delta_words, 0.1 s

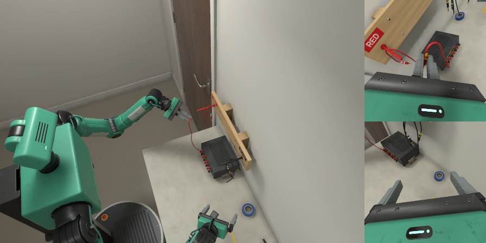R 50 1145 349, 40 58 71, 91 -14 -40, 110. L -77 1116 825, 80 51 -32, -58 52 -63, 9. Base. Camera 1409, -8 81 58, 100 10 0

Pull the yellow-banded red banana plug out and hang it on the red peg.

R right 0 L up 36 away 23 tipnear 7 ccw 10 tipleft 5 close 9 B500500500
